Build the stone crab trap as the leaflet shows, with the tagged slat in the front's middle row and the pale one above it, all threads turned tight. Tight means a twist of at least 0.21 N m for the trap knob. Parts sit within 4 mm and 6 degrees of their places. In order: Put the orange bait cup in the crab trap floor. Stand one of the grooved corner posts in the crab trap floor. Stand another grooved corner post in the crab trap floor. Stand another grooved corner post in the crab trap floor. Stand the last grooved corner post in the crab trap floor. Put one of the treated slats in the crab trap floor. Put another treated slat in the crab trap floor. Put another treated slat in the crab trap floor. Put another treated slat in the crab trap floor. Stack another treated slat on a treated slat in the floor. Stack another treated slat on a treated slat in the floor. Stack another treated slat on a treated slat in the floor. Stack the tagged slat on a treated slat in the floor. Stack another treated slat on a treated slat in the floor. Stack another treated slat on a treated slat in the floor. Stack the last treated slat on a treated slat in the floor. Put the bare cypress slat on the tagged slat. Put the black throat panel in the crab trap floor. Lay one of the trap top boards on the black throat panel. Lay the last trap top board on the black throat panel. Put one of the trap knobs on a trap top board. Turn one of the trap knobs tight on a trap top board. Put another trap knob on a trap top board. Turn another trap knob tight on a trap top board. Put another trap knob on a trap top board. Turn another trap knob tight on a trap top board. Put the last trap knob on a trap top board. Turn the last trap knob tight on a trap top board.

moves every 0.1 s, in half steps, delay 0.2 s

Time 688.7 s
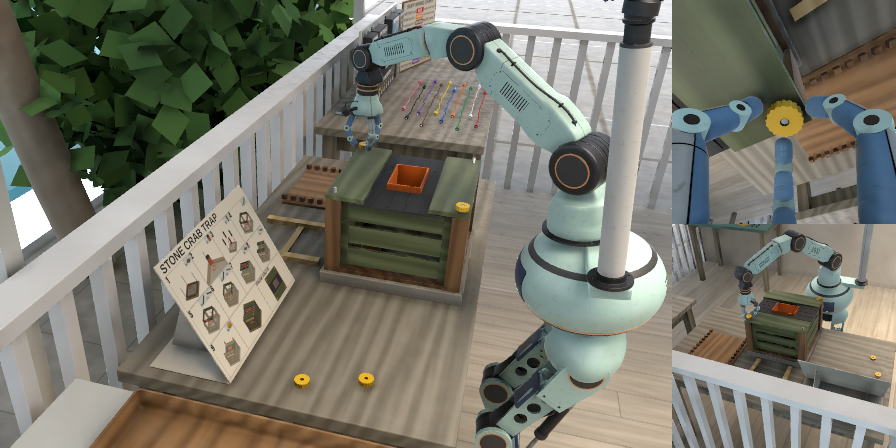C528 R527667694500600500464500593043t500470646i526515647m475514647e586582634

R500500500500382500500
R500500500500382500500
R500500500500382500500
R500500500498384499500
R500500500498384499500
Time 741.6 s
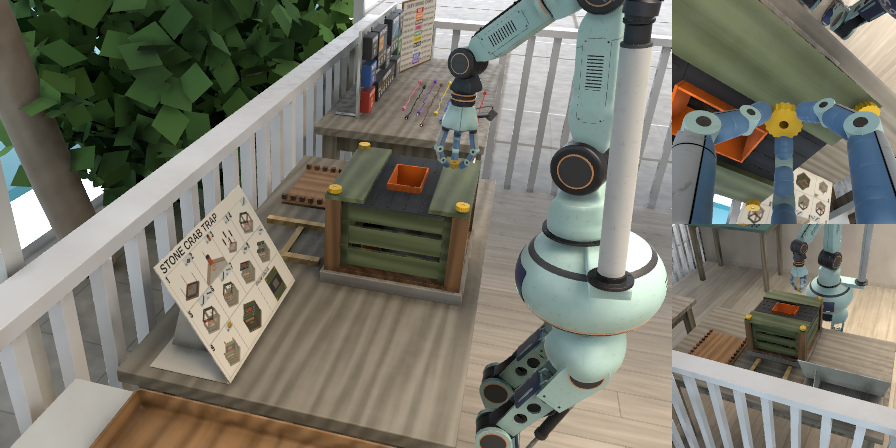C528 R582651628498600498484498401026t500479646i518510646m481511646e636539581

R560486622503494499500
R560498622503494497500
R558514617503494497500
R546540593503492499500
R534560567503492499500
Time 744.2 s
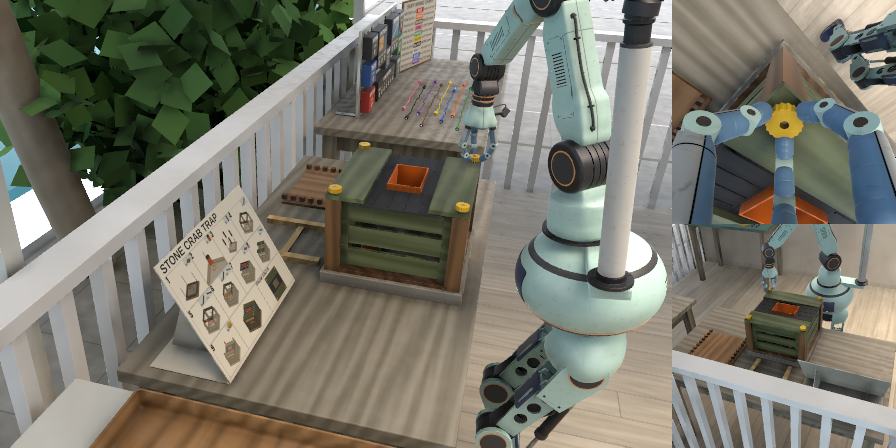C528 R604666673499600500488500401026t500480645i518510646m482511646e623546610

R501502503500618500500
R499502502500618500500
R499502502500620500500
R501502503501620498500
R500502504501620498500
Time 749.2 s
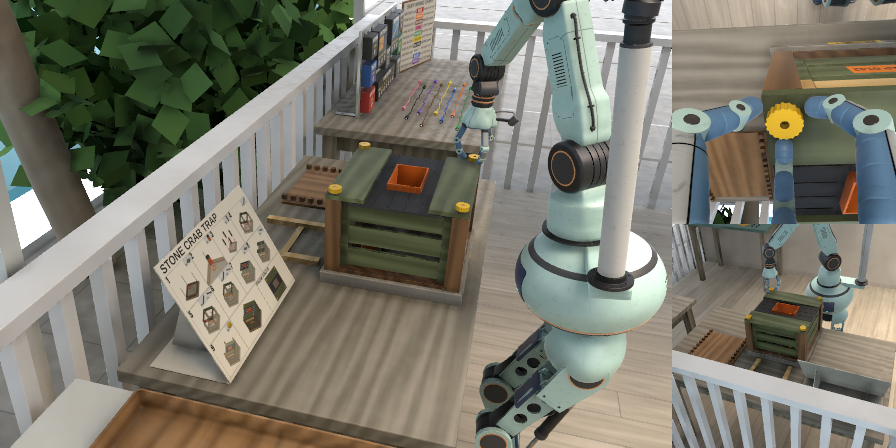C528 R604666673500600500433500426043t500470647i525515647m474515647e623546610

R500500500500432500500t500511500i490494500m510494500
R500500500500476500500t500503498i496497497m505497497
Rt500508495i489493493m512493493
Rt500513492i483490489m519490488
R500500500500508500500
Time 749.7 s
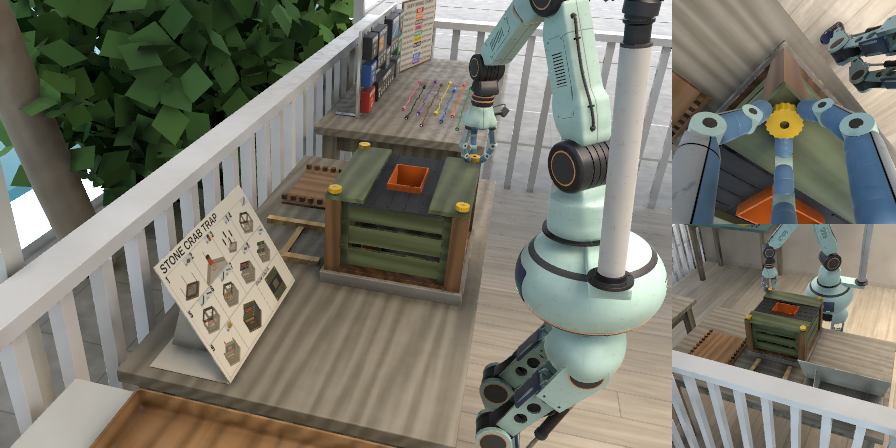C528 R604666673500600500501500400027t500479648i519511648m480511649e623546610

R500500500500550500500i484491491m518491490
R500500500500594500500t500512494
R500500500500614500500i483493491
R500500500500618500500
R500498500500618500500m516489491
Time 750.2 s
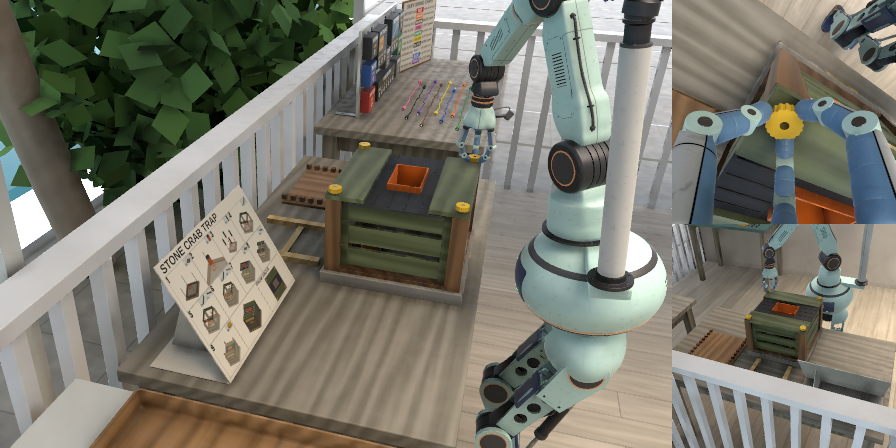C528 R604667673500600500465500406026t500480646i519509646m482511646e623546611

R500498500500616500500
R500500500500618500500
R500500500500618500500
R499498502498618499500
R499498502498616499500
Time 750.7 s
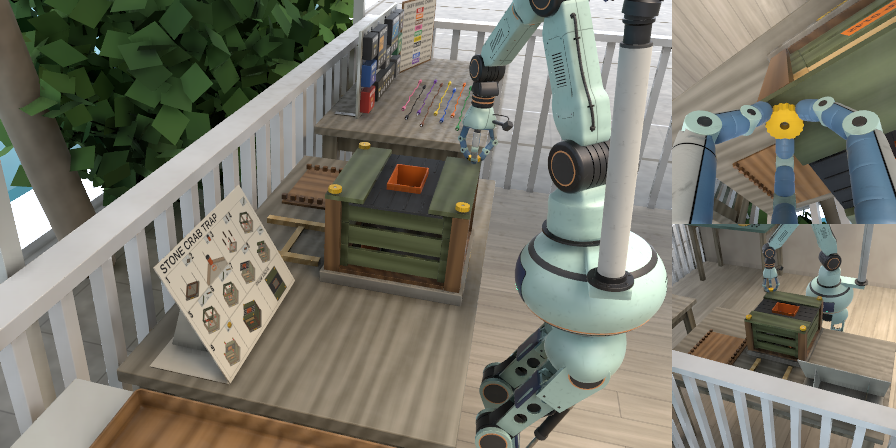C528 R604667672499600500401499489026t500480646i519509646m482511646e623546610

R501500503501618498500i482494491m515488491
R502500501503618499500
R502498501502618501500
R501498503500618500500
R501500503500618500500
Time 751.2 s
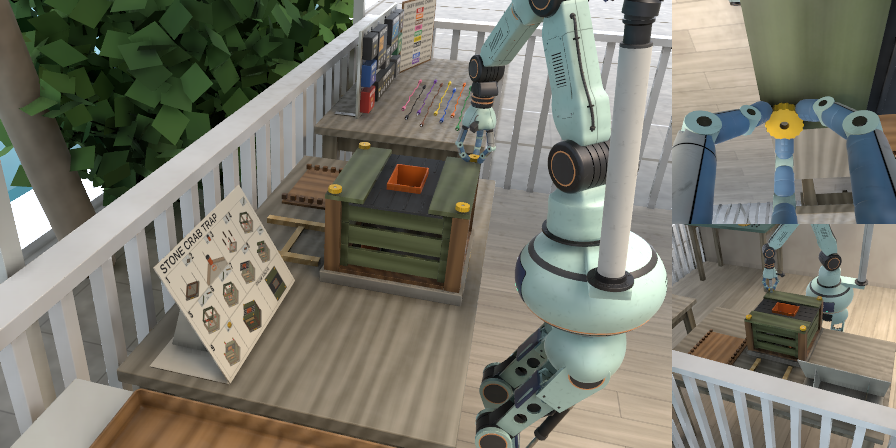C528 R604667672500600500447500585026t500479646i519509646m482511646e623546610

R502500501500616500500
R502498501500616500500i482495492m515490491
R502498501500616500500
R502500501501618498500
R502500501501618498500
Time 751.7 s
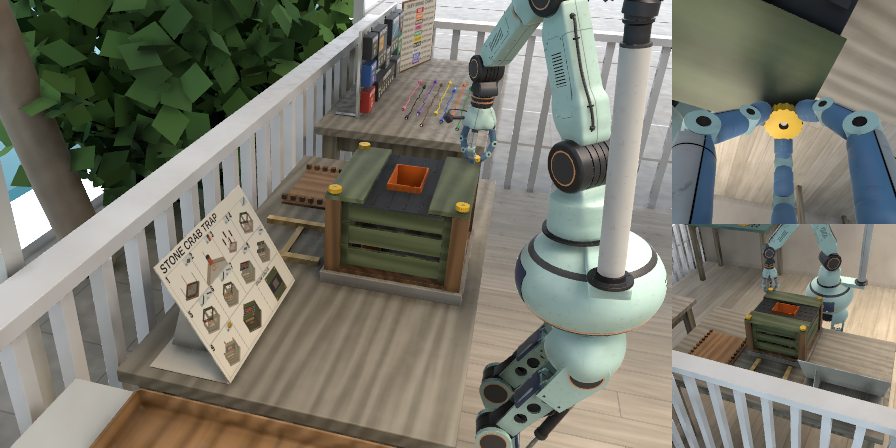C528 R604667673500600500552500585026t500479646i518509646m482510646e623546611

R503498499500616500500
R503498499500616500500
R503500499501618498500
R503498499501620498500
R501498498500618500500
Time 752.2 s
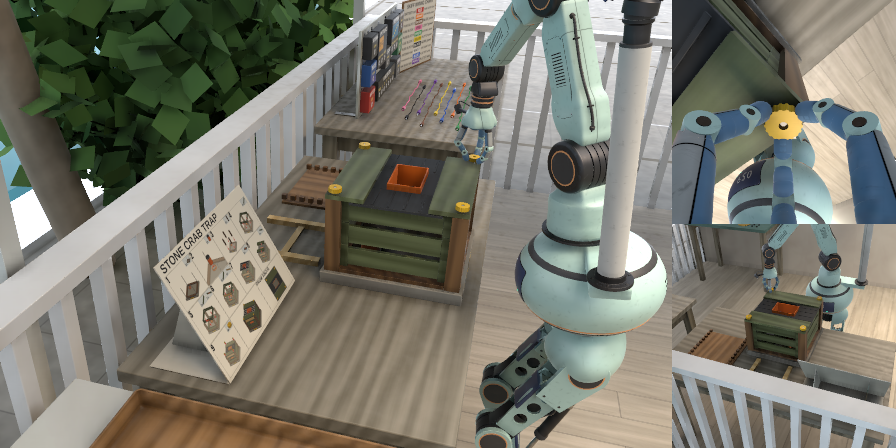C528 R604667673500600500600500492026t500479646i518510646m481510646e623546611

R501500498500608500500t500510496i487496495m513492494
R501498498501562498500t500503499i496498498m504497498
R501498498501508498500t500499500i501500500m499500500
R500500500500448500500t500497500i503502500m497501500
R500500500499404502500t500495500i504503500m496503500
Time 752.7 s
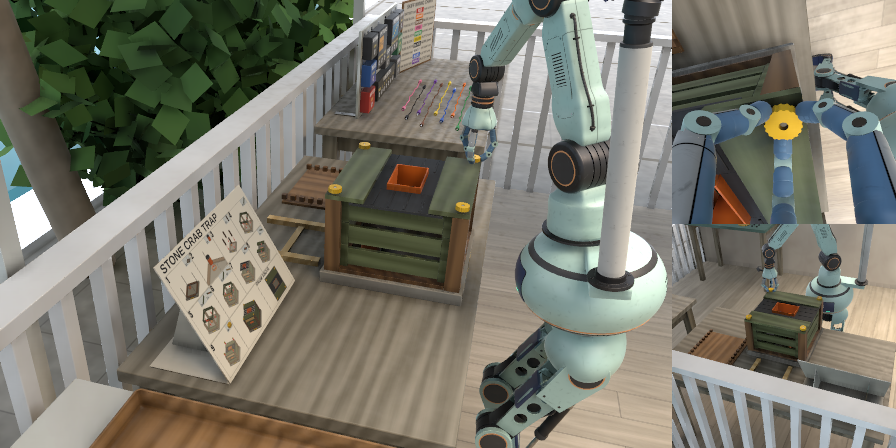C528 R604667673500600500552500414027t500479646i518510646m480510646e623546611

R500500500500386500500t500493500i506504500m495505500
R500500500500384500500t500495500
R500500500500382500500m498502500
R500500500500382500500
R500500500500384500500
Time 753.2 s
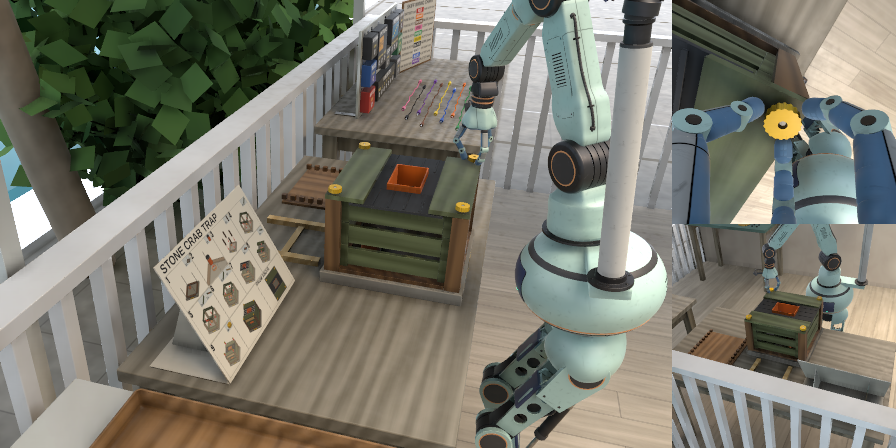C528 R604667673500600500598500478041t500471646i524514646m475514647e623546611

R500500500498384499500
R500500500498382499500
R500500500499384502500
R500500500499384502500
R500500500500382500500
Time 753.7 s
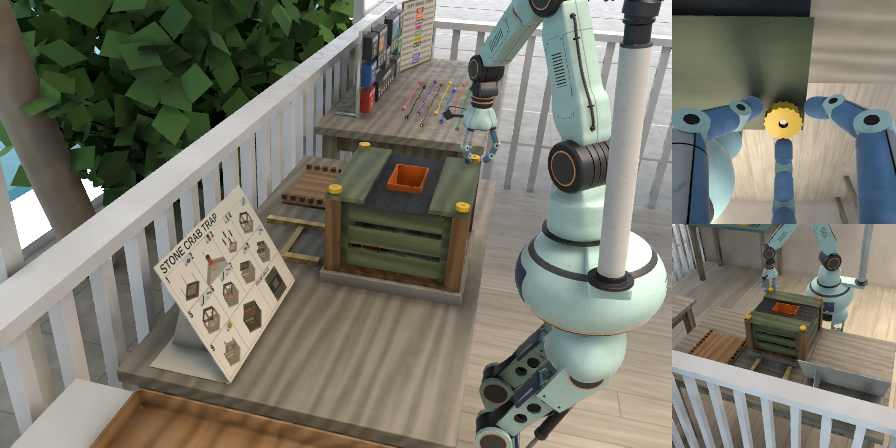C528 R604667673501600500563499578043t500470646i525515646m474515647e622546611

R500500500500384500500
R500500500500384500500
R500500500498384499500
R500500500498384499500
R500500500500382500500
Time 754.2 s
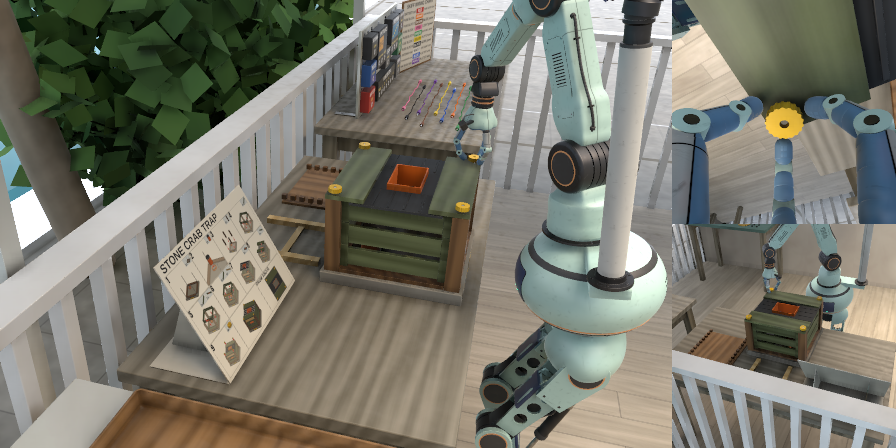C528 R604667673500600501458499591043t500470646i525515646m474515647e623546610

R500500500499384502500
R500500500500384500500
R500500500500384500500
R500500500500386500500
R500500500500382500500
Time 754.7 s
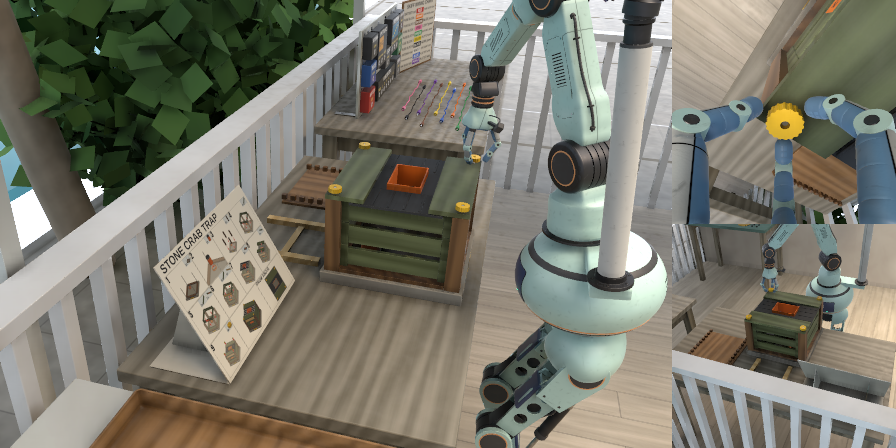C528 R604667672500600500400500503043t500470646i525515646m474515647e623546611

R500500500500384500500
R500500500500384500500t500505500i496497500m505497500
R500500500500386500500t500511500i490494500m511494500
R500500500500392500500t500511500
R500500500500434500500t500511500i490494500m511494500
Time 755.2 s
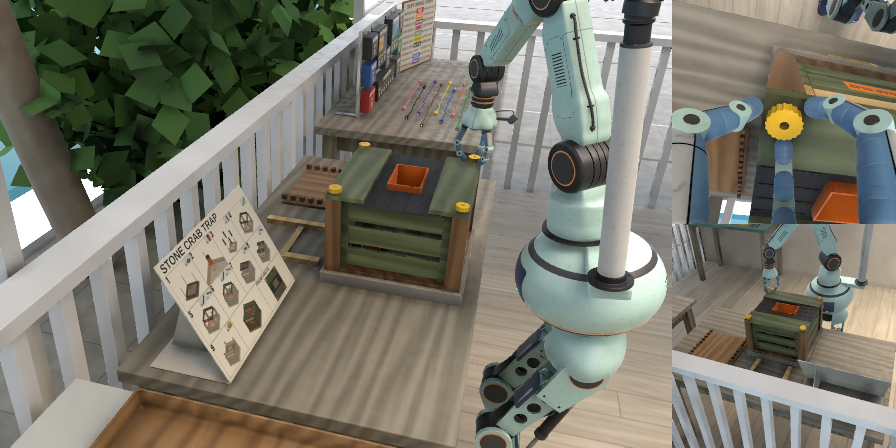C528 R604667672500600500452500412041t500471646i525514646m475514647e623546611

R500500500500476500500t500502498i497498498m505498497
Rt500507496i491495494m512494493
Rt500512492i484491489m518490488
R500500500500510500500
R500498500500550500500t500512494i485492492m518491490
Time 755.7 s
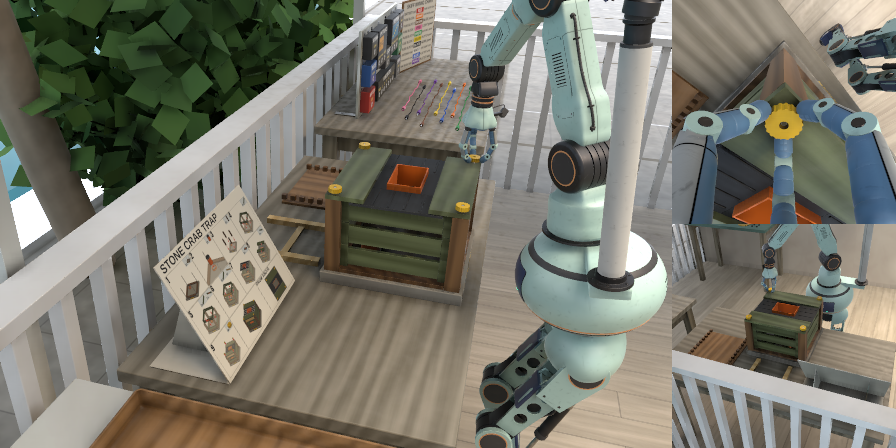C528 R604667673500600500503500400027t500478647i518510647m480510647e623546611

R500498500500594500500
R500498500500614500500i484493492m517490491
R500498500500616500500
R500498500500618500500
R500498500500618500500
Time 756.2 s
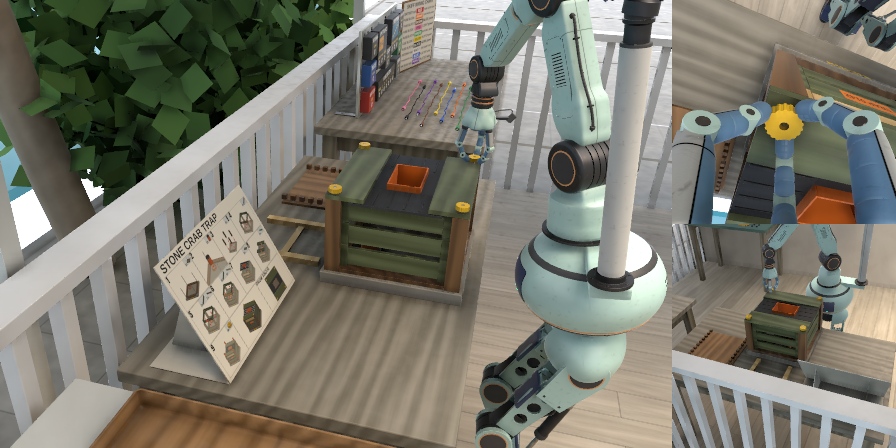C528 R604667672500600500447500415026t500479645i519509646m482511646e623546611

R500498500501618498500
R500498500501618498500
R500496500500616500500i483494492m516489491
R502496501500618500500
R501498503500616500500
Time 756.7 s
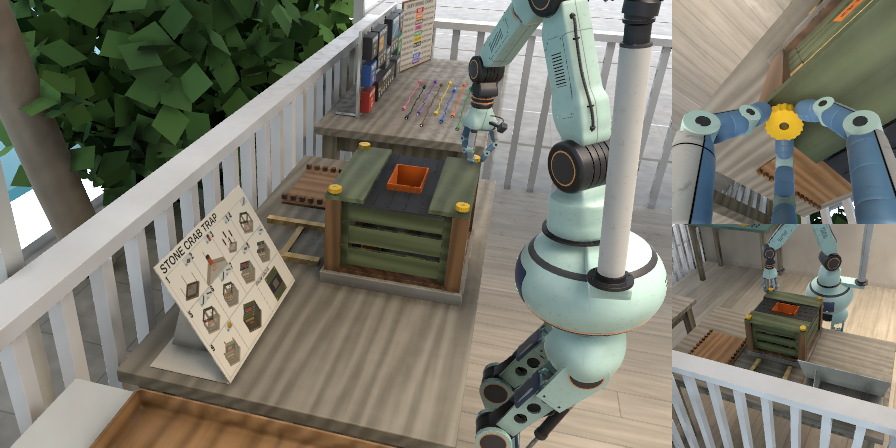C528 R604667672500600500401500510026t500479645i519509646m482511646e622546611

R501498503500618500500
R502496501501618498500
R502496501501618498500
R502498501502616501500
R502496501502618501500i482495492m515488491
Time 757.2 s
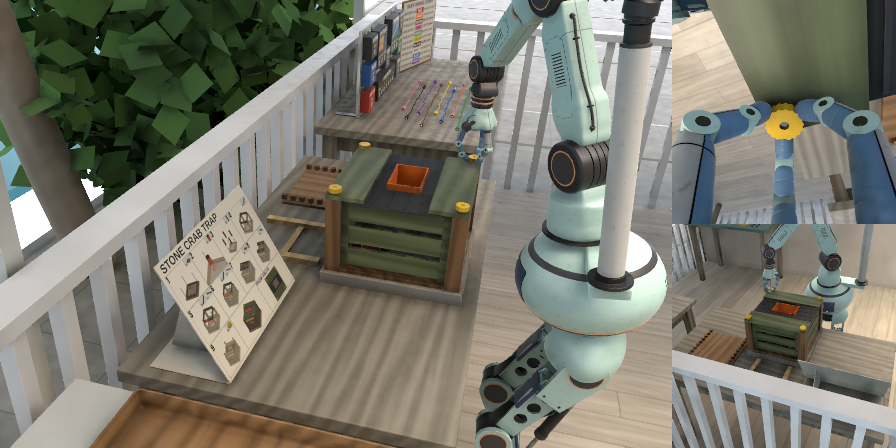C528 R604667672500600500466500594026t500479645i519509646m482511646e622546611

R502496501500618500500
R502498501500616500500
R502496501500618500500
R503496499500618500500
R503496499500618500500
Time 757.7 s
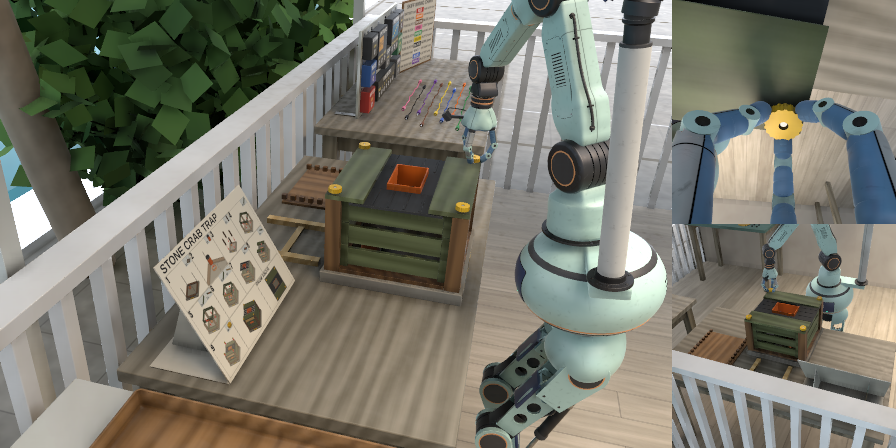C528 R604667673500600500569500572026t500479646i518510646m481510646e622546611

R503496499501620498500
R501496498499618497500
R501496498500618500500
R501496498500616500500
R501496498500610500500t500509496i488496494m513492493
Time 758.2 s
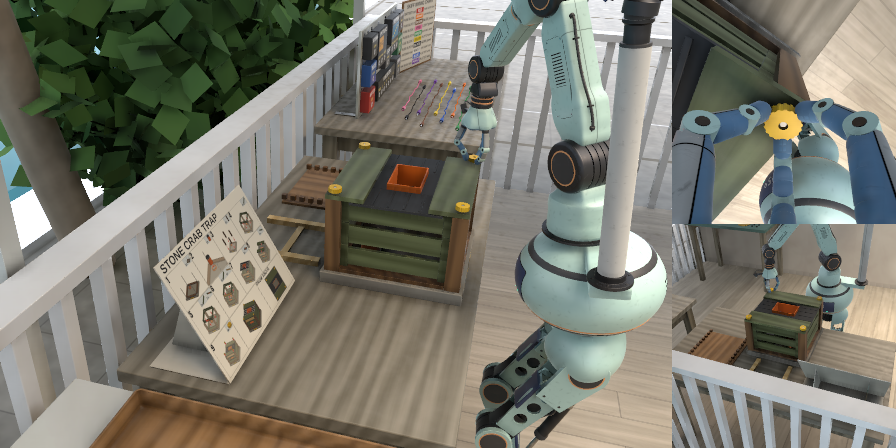C528 R604667673500600500595499468026t500479646i518510646m481509646e622547611

R500496500500562500500t500503499i496499498m505497498
R500496500500506500500t500499500i501501500m499500500
R500496500500448500500t500497500i503502500m497501500
R500498500500404500500t500495500i504502500m496502500
R500500500500388500500t500493500i506503500m495505499
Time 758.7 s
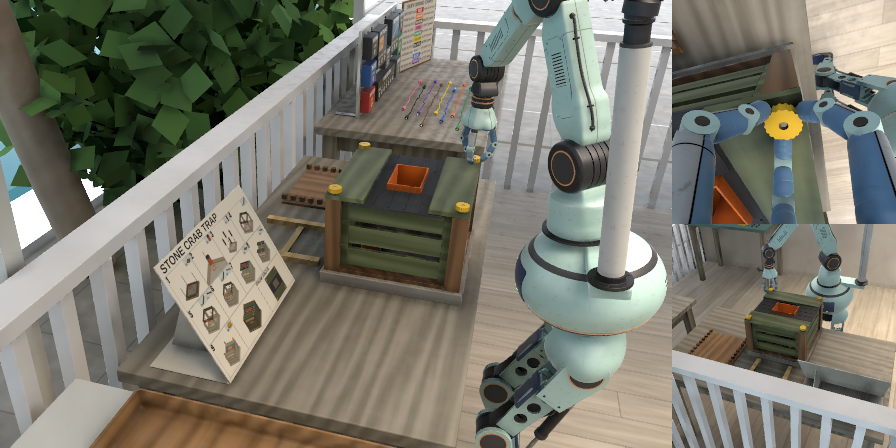C528 R604667673500600500554500416028t500478646i519510646m480510647e622547611

R500500500500386500500t500496501
R500500500500384500500m498503500
R500500500500384500500
R500500500499384502500i501501501
R500500500499382502500t500499500
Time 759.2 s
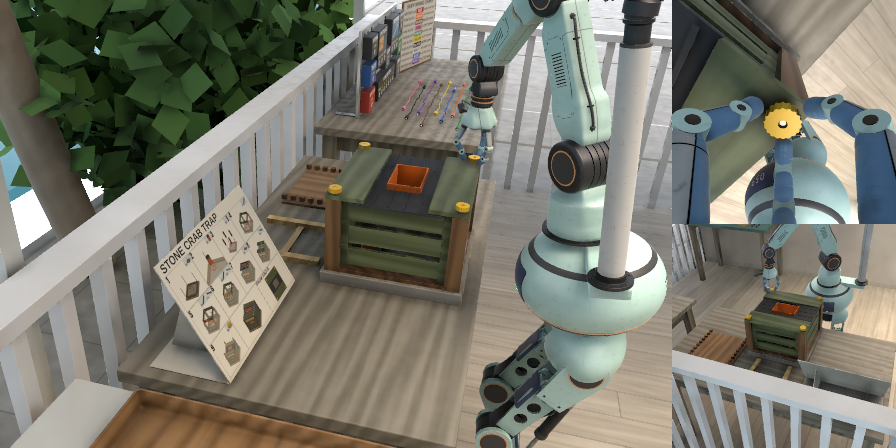C528 R604667673500600500600500501042t500471647i525514646m474515646e622546611

R500500500500386500500
R500500500500384500500
R500500500500384500500
R500500500500384500500
R500500500498384499500
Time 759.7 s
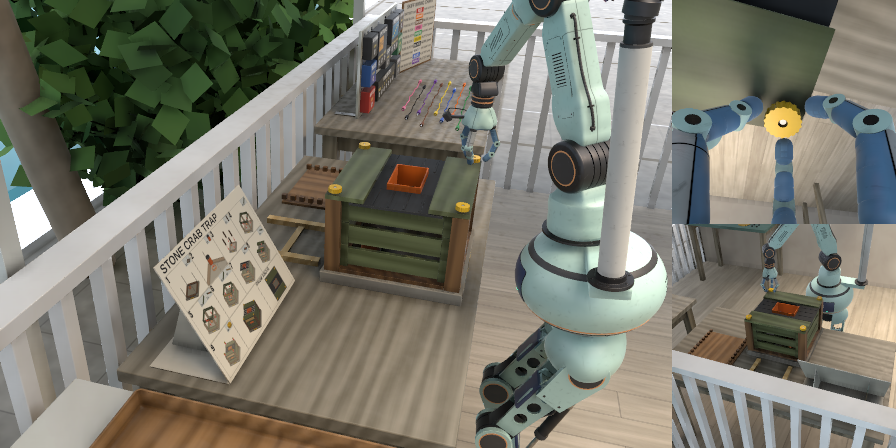C528 R604667673500600500544500590044t500470647i526515647m474515646e623546611

R500500500498382499500
R500500500500384500500
R500500500500386500500
R500500500500384500500
R500500500499384502500
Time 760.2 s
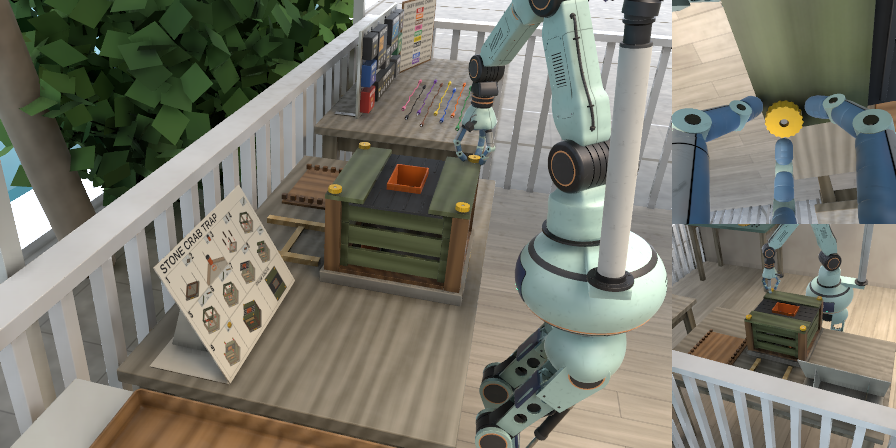C528 R604667673500600500439500579044t500470647i526515647m474515646e623546611

R500500500500384500500
R500500500500384500500
R500500500500384500500
R500500500500386500500
R500500500500384500500
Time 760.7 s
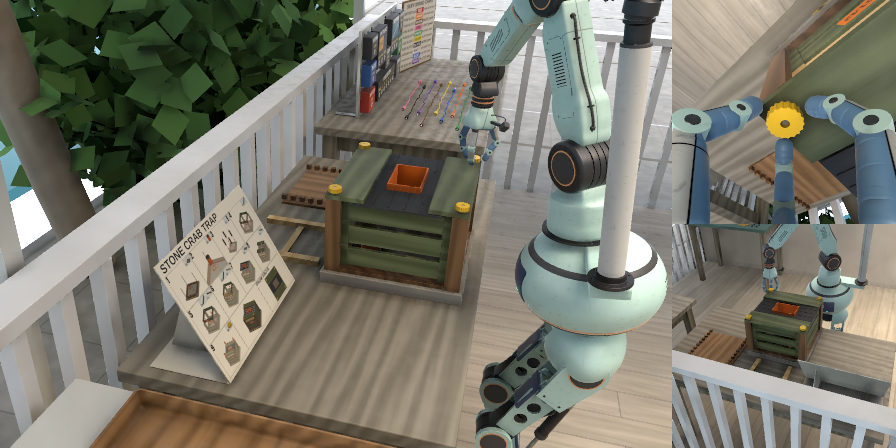C528 R604667673500600500402500481044t500470647i526515647m474515646e623546611

R500500500500382500500t500507500i494497500m505497500
R500500500500386500500t500513500i489494500m510494500
R500500500500392500500t500513500i489494500m510494500
R500500500500434500500i490494500m511494500
R500500500500476500500t500504498i496497498m504498498
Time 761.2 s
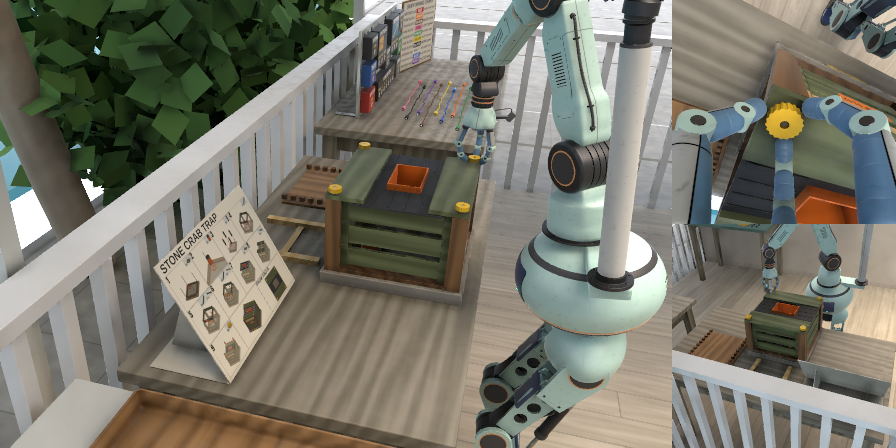C528 R604667673500600500473500404033t500476647i521512647m478513647e623546611

Rt500510494i489493493m511494493
Rt500515492i483489489m517490489
Rt500516492i482489489m519490489
hold
R498498499500528500500
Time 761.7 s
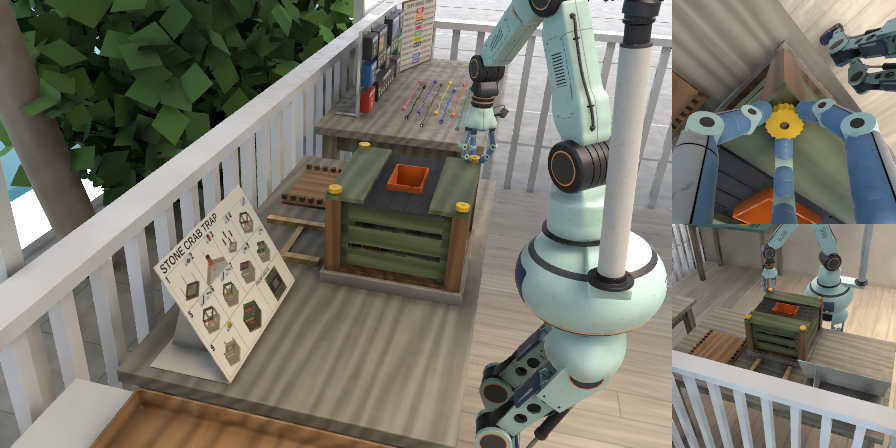C528 R604667673500600500502500400026t500480647i518510647m481511647e623546611

R498498499500574500500
R501498498500604500500i481491490m517488491
R501498498500614500500
R498498499501618498500
R498498499501618498500
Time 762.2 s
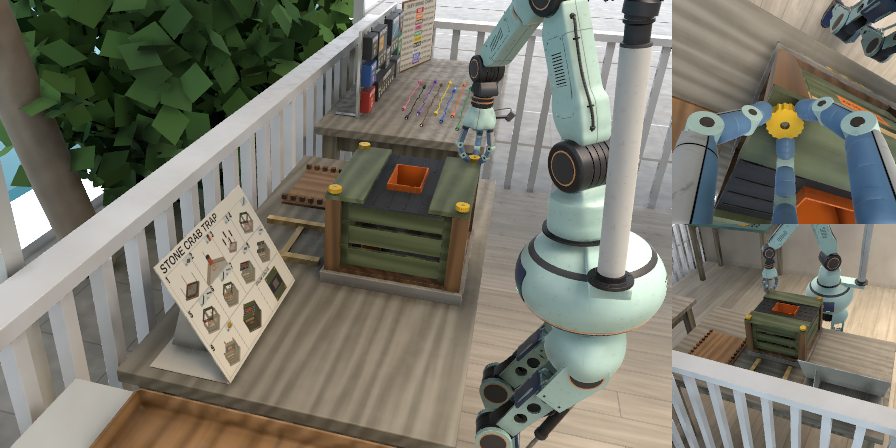C528 R604667673500600500456500410025t500480647i519509647m482512646e623546611

R500498500500618500500
R499498502500616500500i480492490m516488491
R499498502500618500500
R499498502502618501500
R499498502502618501500
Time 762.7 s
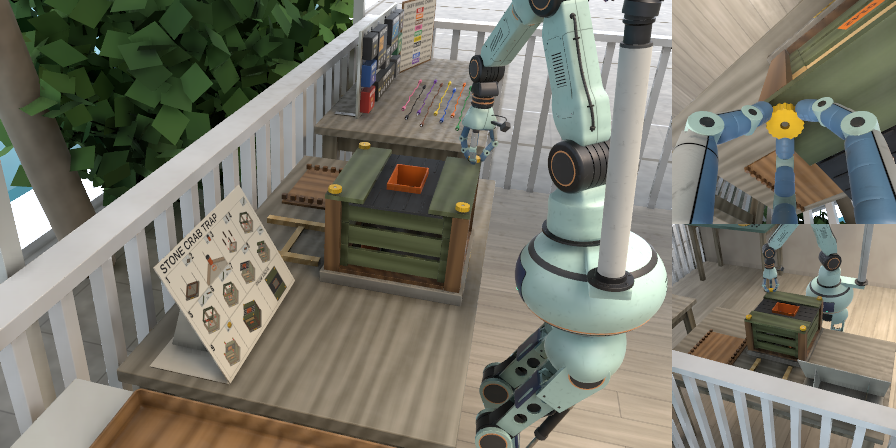C528 R604667672500600500400500500026t500480647i519509647m482512646e622546611

R499498502500616500500
R499498504500618500500
R500498504501618498500i480493489m516487490
R501498503501618498500
R501498503500616500500
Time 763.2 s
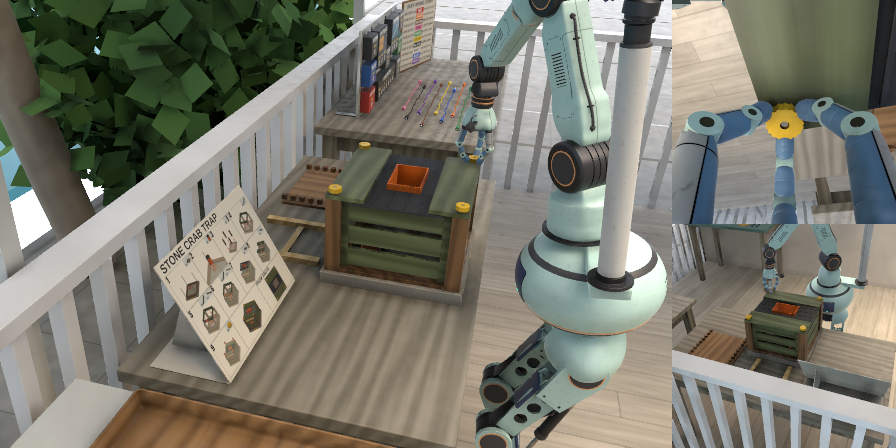C528 R604667672500600500456500590026t500480647i518509647m482511646e623546611

R503498503500616500500
R504498501501618498500
R504498501503616499500
R504498501502618501500
R502496501500618500500
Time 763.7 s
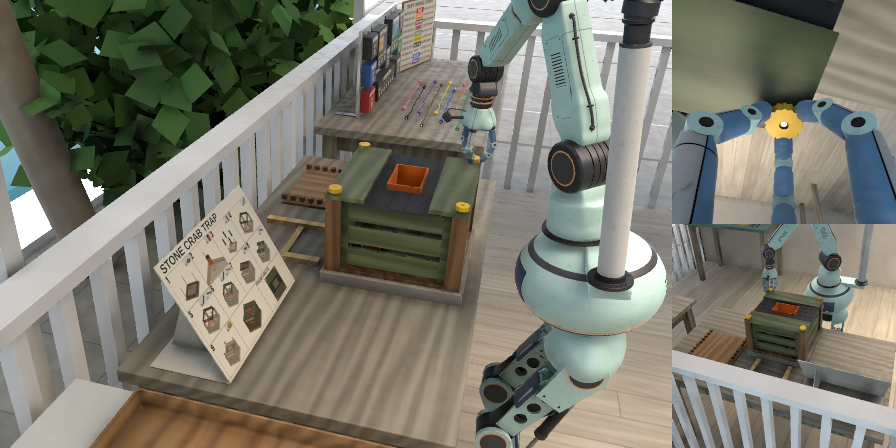C528 R604667672500600499561500579026t500479647i518510646m481510646e622547611

R503496499501618498500i481494491m516488491
R503498499501618498500
R503498499500620500500
R503496499500616500500
R501496498501616498500
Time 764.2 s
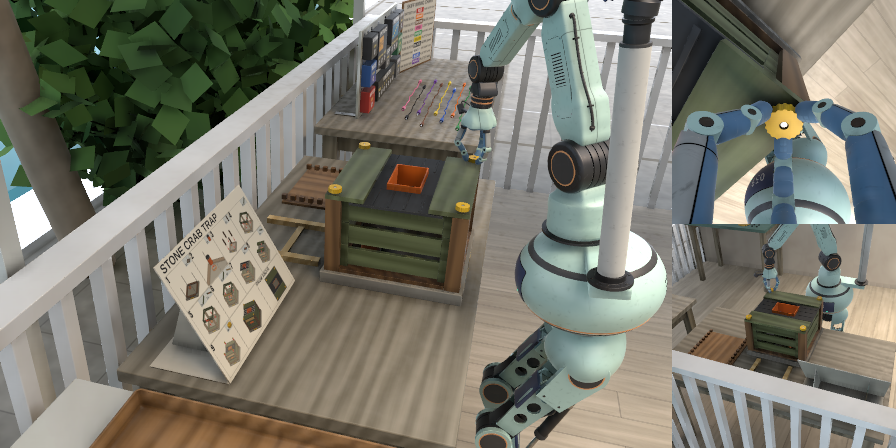C528 R604667673500600500598500479026t500480647i517510646m481510646e622547611

R501496498501588498500t500508497i490496496m509494496
Rt500499500i500499500m501500500
R499496497500478500500t500498500i502501500m498501500
R499496497500422500500t500496500i503502500m497502500
R501498498500392500500t500493499i507504499m493504499
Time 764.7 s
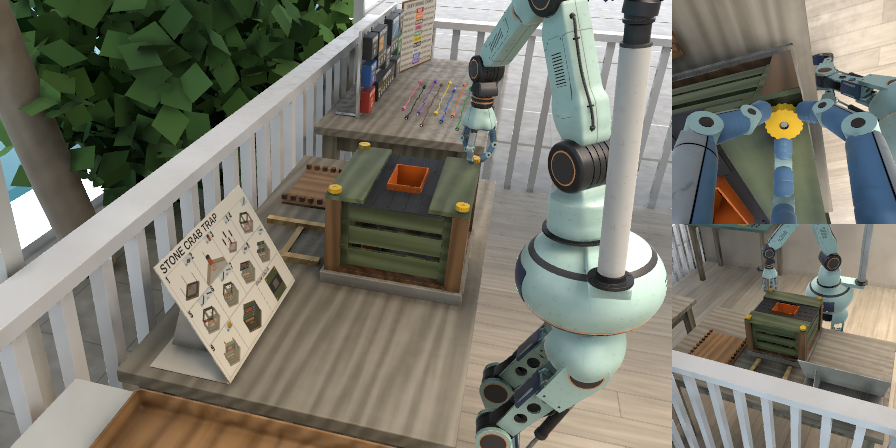C528 R604667673500600500551500414027t500479647i518510647m480511647e622546611

R500500500500384500500t500493499
R500500500498384499500t500496500m497502500
R500500500498384499500i502501500
R500500500499384502500
R500500500499382502500m501500500
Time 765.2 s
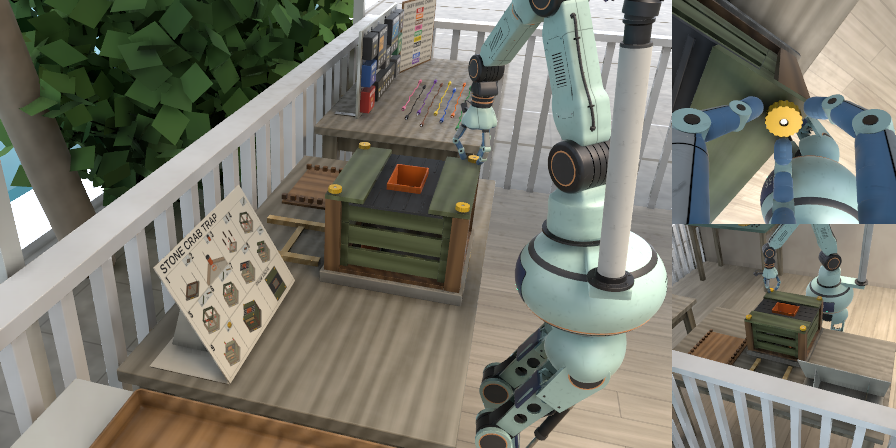C528 R604667672501600500599500490043t500470646i525514646m473514646e622546610

R500500500500384500500
R500500500500382500500
R500500500499382502500
R500500500497384501500
R500502500500386500500
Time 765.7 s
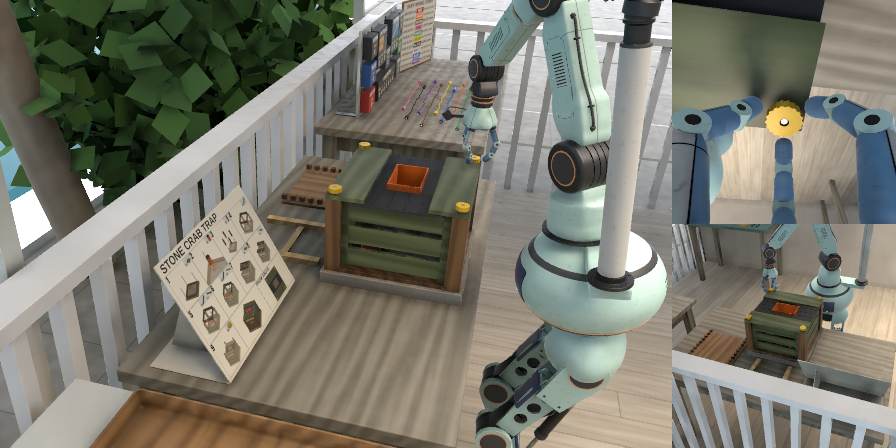C528 R604667672500600500554500584043t500470647i526515646m474515647e623546610

R500500500500384500500
R500500500500382500500
R500500500500382500500
R500500500500384500500
R500500500500386500500
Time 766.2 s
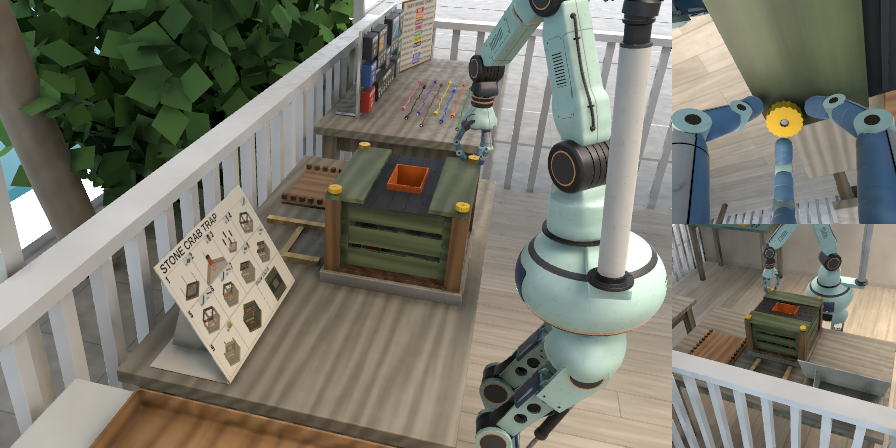C528 R604667672500600500449500586043t500470647i526515646m474515647e623546610

R500500500500382500500
R500500500500384500500
R500500500500384500500
R500500500500382500500
R500500500498384499500
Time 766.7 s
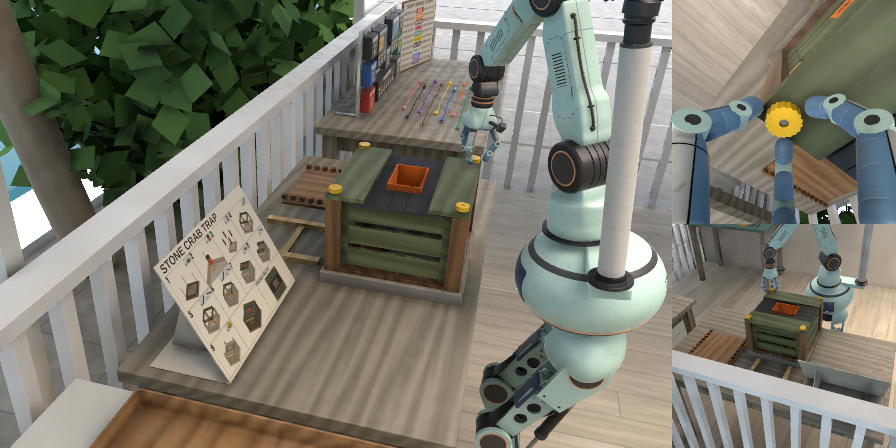C528 R604667672500600500400500494043t500470647i526515646m474515647e623546610

R500500500500384500500
R499500502500384500500t500512500i490494500m510494500
R500500500500384500500
R500500500500410500500t500513500i490494500m511494500
R500500500500458500500t500503499i499500499m502500499
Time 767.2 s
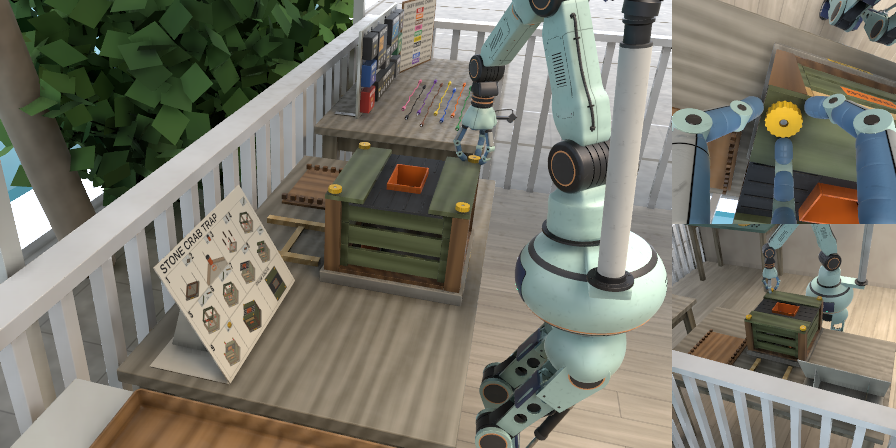C528 R604667672500600500462500408039t500473647i524514647m476514647e623546611

Rt500507496i493496496m508496495
Rt500512493i486491492m515491491
Rt500515492i483490490m518490490
R501498498500524500500i484490491
R501498498500568500500
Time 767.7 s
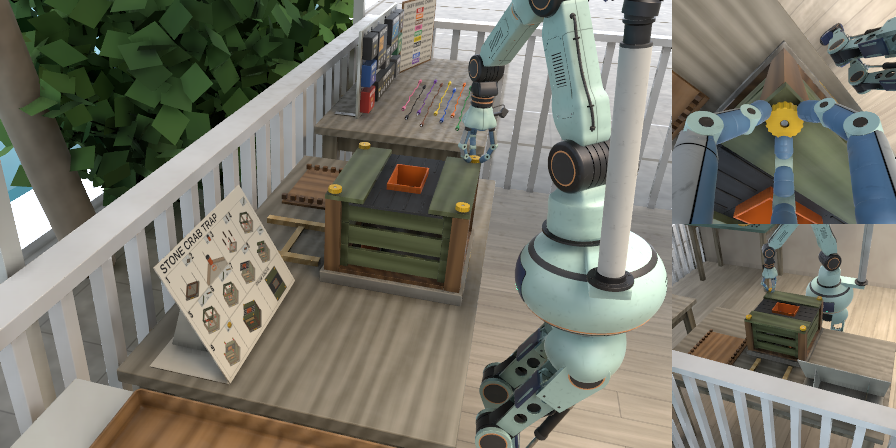C528 R604667673500600500502500400027t500479647i518511646m481511646e622546611

R499498497500600500500i484492492m517489491
R500498500500608500500i483493492m516489491
R500498500500610500500
R498498499500608500500
R498498499500608500500
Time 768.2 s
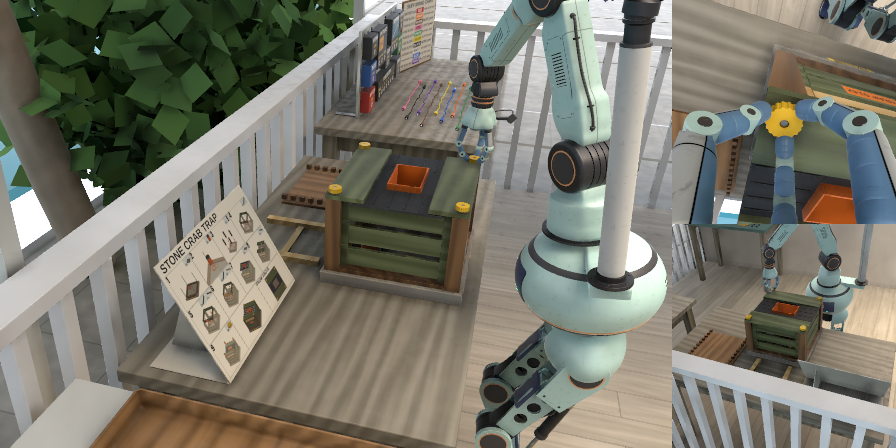C528 R604667673500600500441500420026t500479646i519509646m482511646e623546611

R500498500500610500500
R500498500500612500500i483494492m515488491
R498498499501608498500
R500498500501608498500
R499498502500608500500
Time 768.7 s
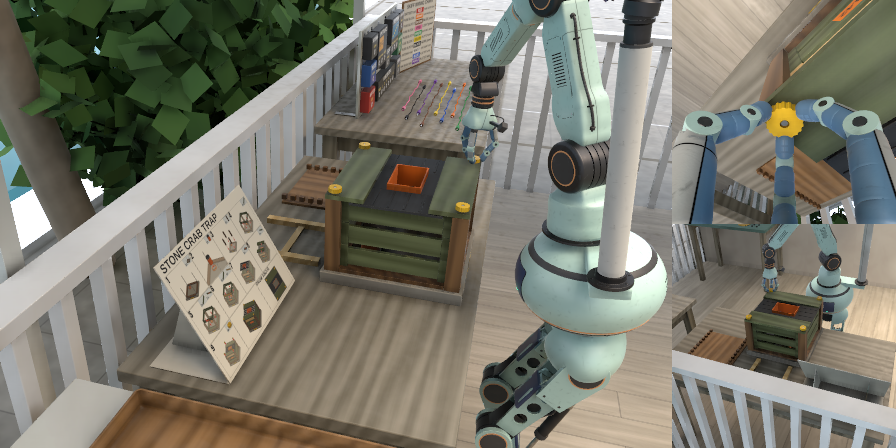C528 R604667672500600500401500510026t500479646i519509646m482511646e623546611

R499498502502610501500
R500498500502608501500
R500498500500608500500
R499498502500610500500
R499496502501612498500
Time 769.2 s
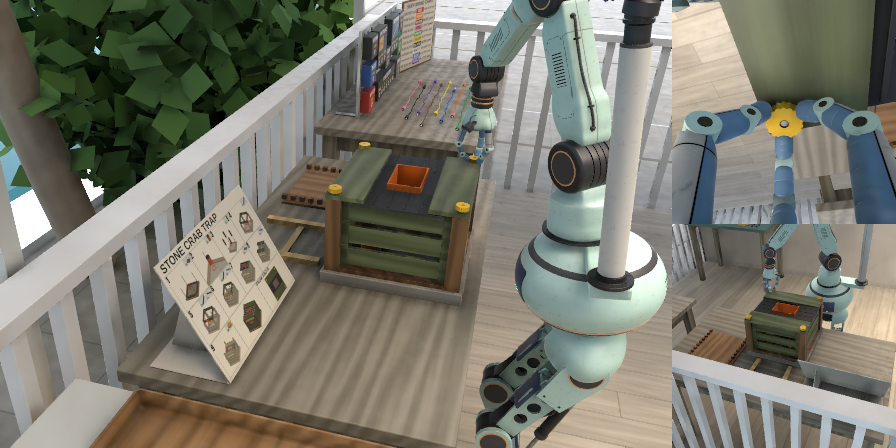C528 R604667672500600501458499591026t500479646i518510646m482511646e623546610

R502496501500610500500
R502498501500608500500
R502498501500608500500
R502496501501610498500
R502496501501610498500t500514494i482495492m515487491
